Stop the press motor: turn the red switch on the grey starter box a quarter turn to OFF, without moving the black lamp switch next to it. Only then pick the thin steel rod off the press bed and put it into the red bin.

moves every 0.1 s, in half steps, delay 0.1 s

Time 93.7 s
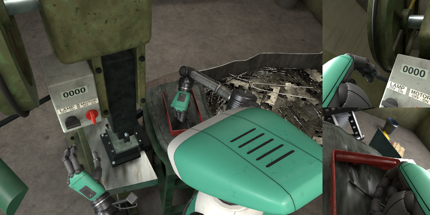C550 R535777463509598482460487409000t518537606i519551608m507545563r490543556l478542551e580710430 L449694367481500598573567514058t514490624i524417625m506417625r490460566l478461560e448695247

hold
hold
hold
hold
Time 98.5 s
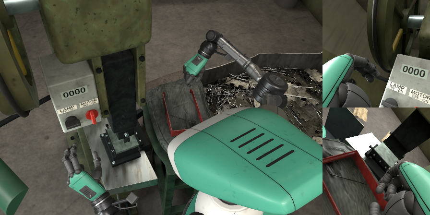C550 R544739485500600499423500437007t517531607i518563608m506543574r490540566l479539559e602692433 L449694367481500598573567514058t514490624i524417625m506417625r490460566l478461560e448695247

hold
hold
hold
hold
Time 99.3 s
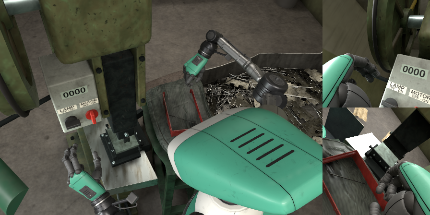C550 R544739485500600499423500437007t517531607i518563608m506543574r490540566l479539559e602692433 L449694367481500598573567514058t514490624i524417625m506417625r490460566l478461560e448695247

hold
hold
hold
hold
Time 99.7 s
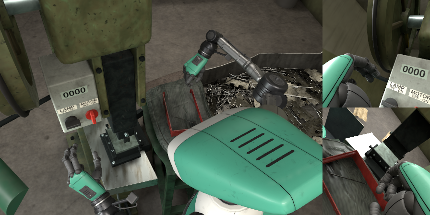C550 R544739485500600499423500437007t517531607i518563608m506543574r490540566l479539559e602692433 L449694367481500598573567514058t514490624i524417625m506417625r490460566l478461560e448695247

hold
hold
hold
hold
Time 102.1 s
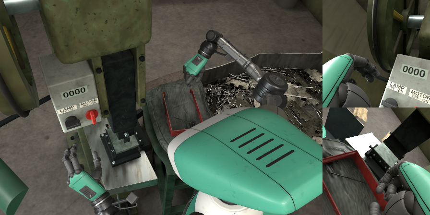C550 R544739485500600499423500437007t517531607i518563608m506543574r490540566l479539559e602692433 L449694367481500598573567514058t514490624i524417625m506417625r490460566l478461560e448695247

hold
hold
hold
hold
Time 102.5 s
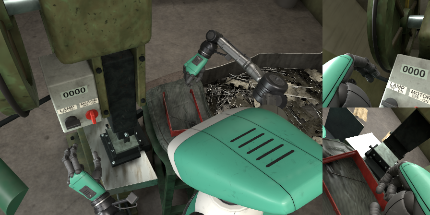C550 R544739485500600499423500437007t517531607i518563608m506543574r490540566l479539559e602692433 L449694367481500598573567514058t514490624i524417625m506417625r490460566l478461560e448695247

hold
hold
hold
hold
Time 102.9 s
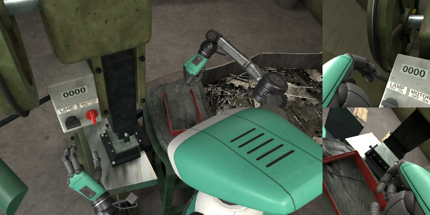C550 R544739485500600499423500437007t517531607i518563608m506543574r490540566l479539559e602692433 L449694367481500598573567514058t514490624i524417625m506417625r490460566l478461560e448695247

hold
hold
hold
hold
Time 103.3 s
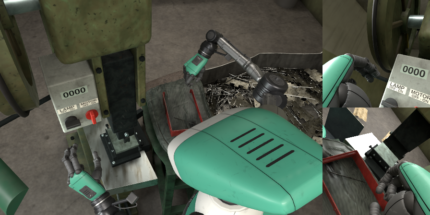C550 R544739485500600499423500437007t517531607i518563608m506543574r490540566l479539559e602692433 L449694367481500598573567514058t514490624i524417625m506417625r490460566l478461560e448695247

hold
hold
hold
hold
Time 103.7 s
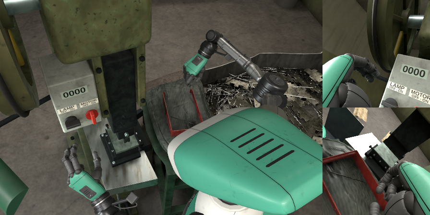C550 R544739485500600499423500437007t517531607i518563608m506543574r490540566l479539559e602692433 L449694367481500598573567514058t514490624i524417625m506417625r490460566l478461560e448695247

hold
hold
hold
hold
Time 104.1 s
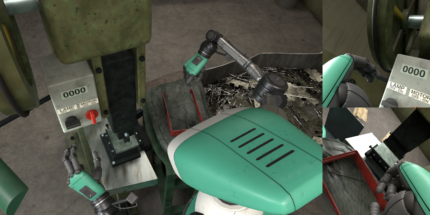C550 R544739485500600499423500437007t517531607i518563608m506543574r490540566l479539559e602692433 L449694367481500598573567514058t514490624i524417625m506417625r490460566l478461560e448695247

hold
hold
hold
hold
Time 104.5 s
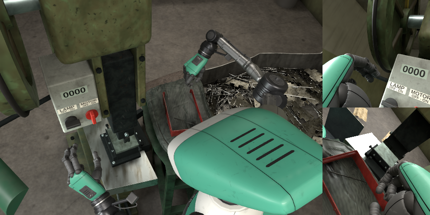C550 R544739485500600499423500437007t517531607i518563608m506543574r490540566l479539559e602692433 L449694367481500598573567514058t514490624i524417625m506417625r490460566l478461560e448695247

hold
hold
hold
hold
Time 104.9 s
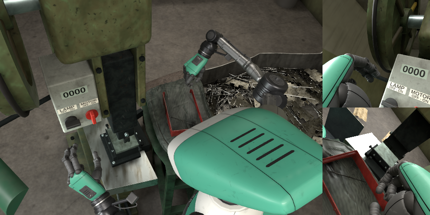C550 R544739485500600499423500437007t517531607i518563608m506543574r490540566l479539559e602692433 L449694367481500598573567514058t514490624i524417625m506417625r490460566l478461560e448695247

hold
hold
hold
hold
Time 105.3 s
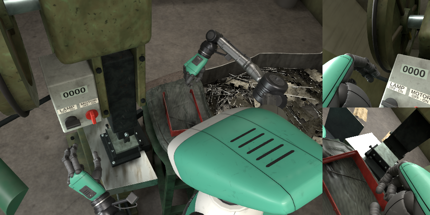C550 R544739485500600499423500437007t517531607i518563608m506543574r490540566l479539559e602692433 L449694367481500598573567514058t514490624i524417625m506417625r490460566l478461560e448695247

hold
hold
hold
hold
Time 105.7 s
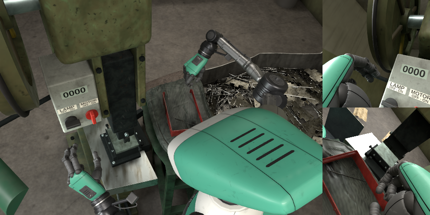C550 R544739485500600499423500437007t517531607i518563608m506543574r490540566l479539559e602692433 L449694367481500598573567514058t514490624i524417625m506417625r490460566l478461560e448695247

hold
hold
hold
hold
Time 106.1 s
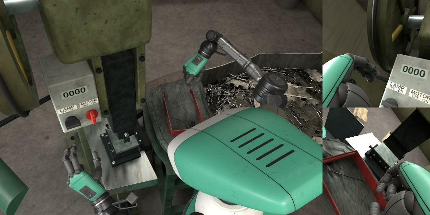C550 R544739485500600499423500437007t517531607i518563608m506543574r490540566l479539559e602692433 L449694367481500598573567514058t514490624i524417625m506417625r490460566l478461560e448695247

hold
hold
hold
hold
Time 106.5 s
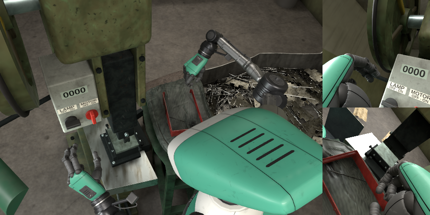C550 R544739485500600499423500437007t517531607i518563608m506543574r490540566l479539559e602692433 L449694367481500598573567514058t514490624i524417625m506417625r490460566l478461560e448695247

hold
hold
hold
hold
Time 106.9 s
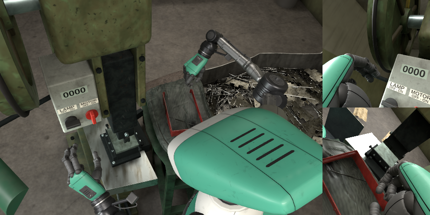C550 R544739485500600499423500437007t517531607i518563608m506543574r490540566l479539559e602692433 L449694367481500598573567514058t514490624i524417625m506417625r490460566l478461560e448695247

hold
hold
hold
hold
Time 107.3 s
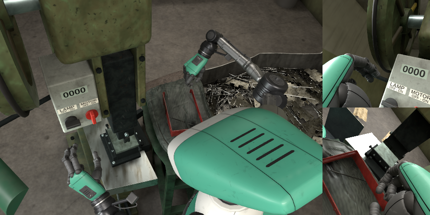C550 R544739485500600499423500437007t517531607i518563608m506543574r490540566l479539559e602692433 L449694367481500598573567514058t514490624i524417625m506417625r490460566l478461560e448695247

hold
hold
hold
hold
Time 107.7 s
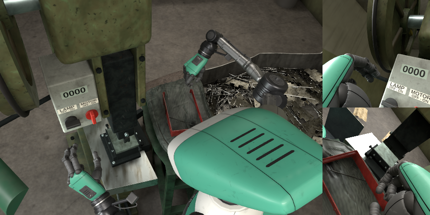C550 R544739485500600499423500437007t517531607i518563608m506543574r490540566l479539559e602692433 L449694367481500598573567514058t514490624i524417625m506417625r490460566l478461560e448695247

hold
hold
hold
hold
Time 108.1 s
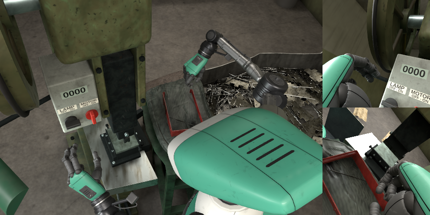C550 R544739485500600499423500437007t517531607i518563608m506543574r490540566l479539559e602692433 L449694367481500598573567514058t514490624i524417625m506417625r490460566l478461560e448695247

hold
hold
hold
hold
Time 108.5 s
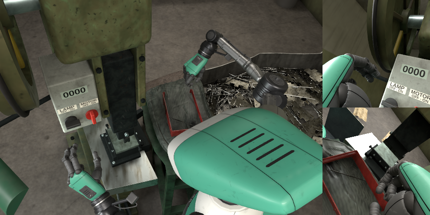C550 R544739485500600499423500437007t517531607i518563608m506543574r490540566l479539559e602692433 L449694367481500598573567514058t514490624i524417625m506417625r490460566l478461560e448695247

hold
hold
hold
hold
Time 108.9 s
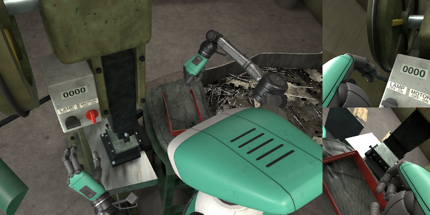C550 R544739485500600499423500437007t517531607i518563608m506543574r490540566l479539559e602692433 L449694367481500598573567514058t514490624i524417625m506417625r490460566l478461560e448695247

hold
hold
hold
hold
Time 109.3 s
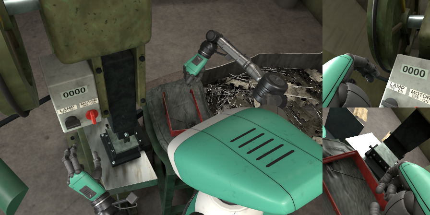C550 R544739485500600499423500437007t517531607i518563608m506543574r490540566l479539559e602692433 L449694367481500598573567514058t514490624i524417625m506417625r490460566l478461560e448695247

hold
hold
hold
hold
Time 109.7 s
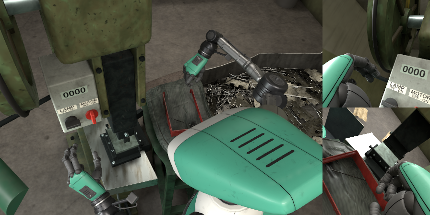C550 R544739485500600499423500437007t517531607i518563608m506543574r490540566l479539559e602692433 L449694367481500598573567514058t514490624i524417625m506417625r490460566l478461560e448695247

hold
hold
hold
hold
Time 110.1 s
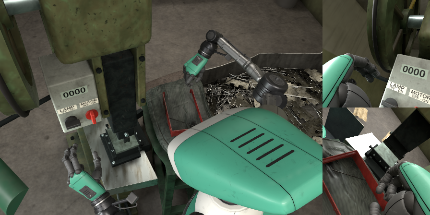C550 R544739485500600499423500437007t517531607i518563608m506543574r490540566l479539559e602692433 L449694367481500598573567514058t514490624i524417625m506417625r490460566l478461560e448695247

hold
hold
hold
hold
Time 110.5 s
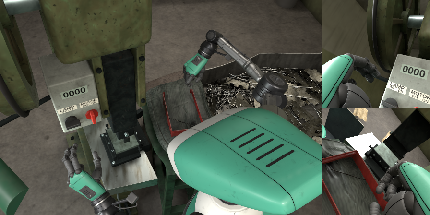C550 R544739485500600499423500437007t517531607i518563608m506543574r490540566l479539559e602692433 L449694367481500598573567514058t514490624i524417625m506417625r490460566l478461560e448695247

hold
hold
hold
hold
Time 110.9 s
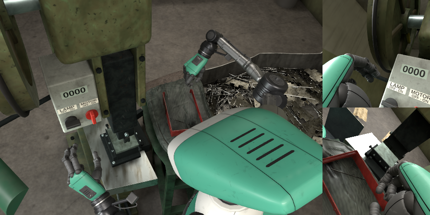C550 R544739485500600499423500437007t517531607i518563608m506543574r490540566l479539559e602692433 L449694367481500598573567514058t514490624i524417625m506417625r490460566l478461560e448695247

hold
hold
hold
hold
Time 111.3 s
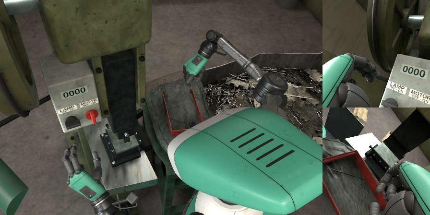C550 R544739485500600499423500437007t517531607i518563608m506543574r490540566l479539559e602692433 L449694367481500598573567514058t514490624i524417625m506417625r490460566l478461560e448695247

hold
hold
hold
hold
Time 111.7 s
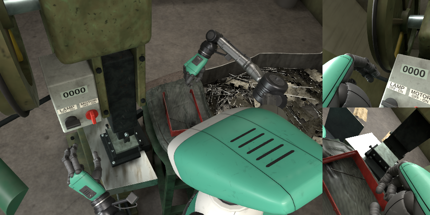C550 R544739485500600499423500437007t517531607i518563608m506543574r490540566l479539559e602692433 L449694367481500598573567514058t514490624i524417625m506417625r490460566l478461560e448695247

hold
hold
hold
hold
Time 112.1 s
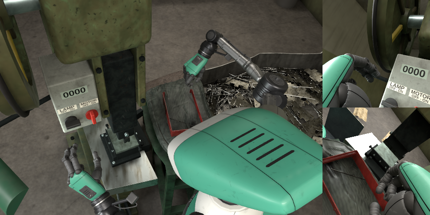C550 R544739485500600499423500437007t517531607i518563608m506543574r490540566l479539559e602692433 L449694367481500598573567514058t514490624i524417625m506417625r490460566l478461560e448695247

hold
hold
hold
hold
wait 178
done
